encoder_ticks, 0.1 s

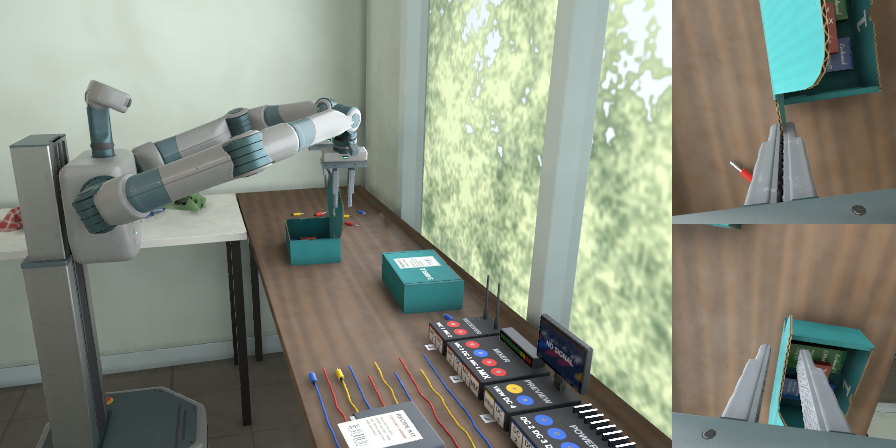R joints 113 22 -101 60 -63 92 -49, 740 -149 205, 0 17 -98, -100 4 1, 30. L joints 109 19 -98 54 115 -94 -57, 754 143 191, -2 -17 -98, -100 5 1, 2. Torso joints 598. Base. Camera 389 -1771 655, 19 94 -30, 98 -20 -1
3331,2300,893,2736,1334,3090,1487,30,3292,2268,931,2666,3352,975,1398,2,598,0,0,2048

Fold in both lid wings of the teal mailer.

3320,2305,891,2751,1327,3075,1500,0,3292,2270,931,2670,3351,978,1400,0,598,0,0,2048
